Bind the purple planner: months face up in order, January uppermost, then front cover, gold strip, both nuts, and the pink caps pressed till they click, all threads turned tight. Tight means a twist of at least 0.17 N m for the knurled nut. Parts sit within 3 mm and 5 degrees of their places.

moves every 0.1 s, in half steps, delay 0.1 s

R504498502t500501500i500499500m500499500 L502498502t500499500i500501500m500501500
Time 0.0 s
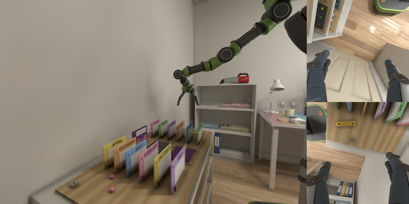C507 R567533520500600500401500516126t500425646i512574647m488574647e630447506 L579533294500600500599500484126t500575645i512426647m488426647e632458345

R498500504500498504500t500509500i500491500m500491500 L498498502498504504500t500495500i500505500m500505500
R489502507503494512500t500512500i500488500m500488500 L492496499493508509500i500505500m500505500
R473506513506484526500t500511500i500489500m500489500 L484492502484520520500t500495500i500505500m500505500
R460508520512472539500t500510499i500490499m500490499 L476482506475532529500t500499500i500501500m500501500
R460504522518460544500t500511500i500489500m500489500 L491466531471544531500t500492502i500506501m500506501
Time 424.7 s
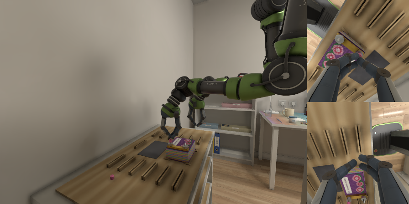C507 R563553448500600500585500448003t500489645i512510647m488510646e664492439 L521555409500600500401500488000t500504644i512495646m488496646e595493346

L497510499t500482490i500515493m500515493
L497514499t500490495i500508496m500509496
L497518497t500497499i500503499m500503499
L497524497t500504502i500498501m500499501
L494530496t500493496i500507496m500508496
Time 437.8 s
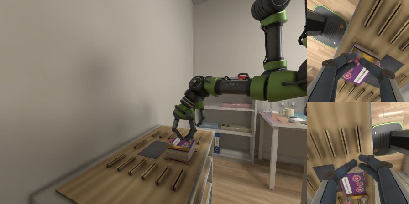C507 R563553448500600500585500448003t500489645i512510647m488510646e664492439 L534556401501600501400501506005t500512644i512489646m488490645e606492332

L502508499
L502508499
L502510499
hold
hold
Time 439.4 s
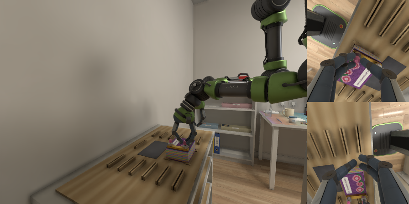C507 R563553448500600500585500448003t500489645i512510647m488510646e664492439 L534559400501600501400501506010t500514644i512486646m488488645e606492333

L504478500t500499502i500502501m500501502
L504476500498500501500i500503501
L506478499t500497501i500504501m500503501
L508486498t500495500i500505500m500505500
L510492498t500499500i500500499m500506500
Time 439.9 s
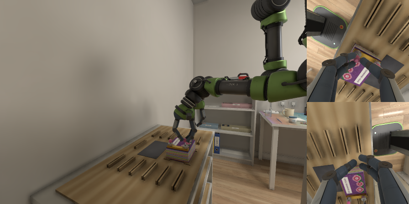C507 R563553448500600500585500448003t500489645i512510647m488510646e664492439 L535555401501600500400501506009t500513646i512487647m488489647e606492332

L508498498t500493497i500506497m500505498
Lt500481490i500516493m500513493
L502504499t500476486i500520491m500516491
L502506499
L500508500t500481489i500523489m500509496
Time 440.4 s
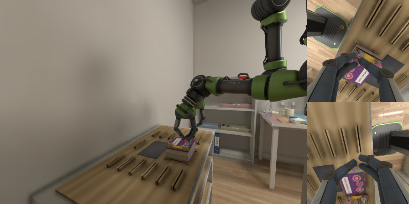C507 R563553448500600500585500448003t500489645i512510647m488510646e664492439 L536555401501600500400501506000t500508644i512488647m488496644e606492332

L497510499t500487493i500512494m500509496
L496514500t500486492i500511494m500510495
L496518500t500505505i500498504m500498504
L496522500
L496522500t500503504i500499502m500498503
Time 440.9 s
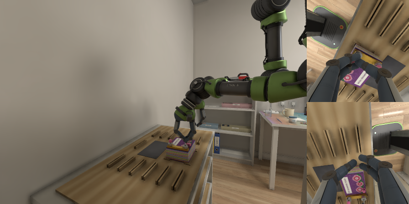C507 R563553448500600500585500448003t500489645i512510647m488510646e664492439 L535557401501600500400501506000t500503642i512497644m488498644e606492333

L497516499t500494497i500506497m500504498
Lt500496498i500504498m500502499
Lt500495497i500505498m500504498
L504498498t500495498
L508488498t500494498i500503499m500505498
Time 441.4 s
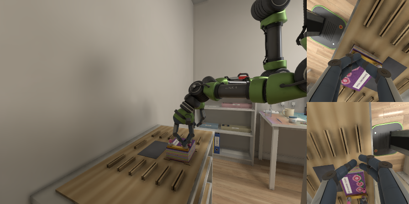C507 R563553448500600500585500448003t500489645i512510647m488510646e664492439 L534560401501600500400501506000t500505644i512499645m488497646e605492333

L510478498t500493497i500502499
L513470499i500503499m500506498
L512470497m500505498
L508476498t500498498i500498500m500501499
L504486498t500506500i500490501m500493500
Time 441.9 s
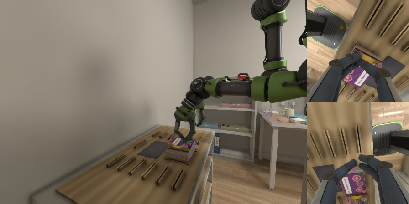C507 R563553448500600500585500448003t500489645i512510647m488510646e664492439 L536556401501600500400501506000t500504644i512500645m488498646e606492332

L498492501t500512502i500485502m500487501
L496496500t500512502i500485502m500488501
L494500501m500491501
L496502500
L496506500
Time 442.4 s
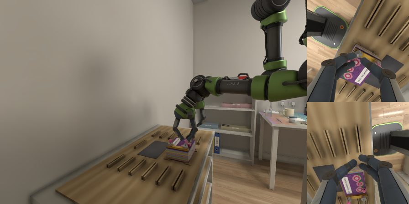C507 R563553448500600500585500448003t500489645i512510647m488510646e664492439 L535555401501600500400501506013t500516646i512486646m488486647e606492332

L500508500
L502514499
L502516499
L502518499
L502516499
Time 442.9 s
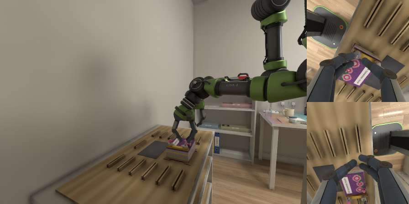C507 R563553448500600500585500448003t500489645i512510647m488510646e664492439 L535557401501600500400501506016t500517646i512484647m488484647e606492333

hold
hold
hold
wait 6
Lt500495500i500505500m500505500
hold
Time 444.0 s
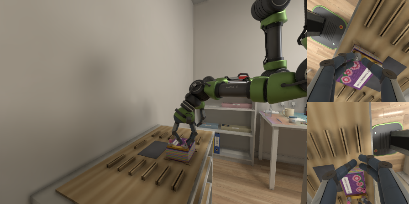C507 R563553448500600500585500448003t500489645i512510647m488510646e664492439 L535559401501600500400501506016t500517646i512484647m488484647e605492333

Lt500495500i500505500m500506500
Lt500497499i500502499m500502499
Lt500497499i500502499m500502499
Lt500499500i500501500m500501500
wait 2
Lt500501500
hold
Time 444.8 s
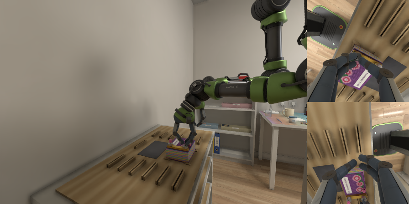C507 R563553448500600500585500448003t500489645i512510647m488510646e664492439 L535559401501600500400501506004t500511645i512490646m488490647e605492333

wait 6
L502498499
L502496499
L502494499
L502492499
hold
hold
hold
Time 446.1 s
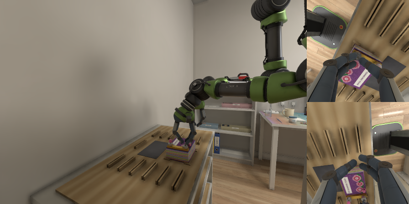C507 R563553448500600500585500448003t500489645i512510647m488510646e664492439 L535558401501600500400501506005t500511645i512490646m488490647e605492333

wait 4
L502498499t500509500i500492500m500491500
Li500491500
L502496499m500492500
hold
hold
hold
